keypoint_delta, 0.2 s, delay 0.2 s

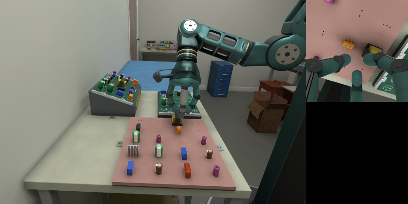R 101 247 504, 1 100 1, 15 -1 99, 24, tips 0 -20 153, 18 10 152, -18 10 152. Base. Camera 1100, 1 40 92, 100 -3 0

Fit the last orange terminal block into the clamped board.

R494541473504500495494500505i500500500m500500500
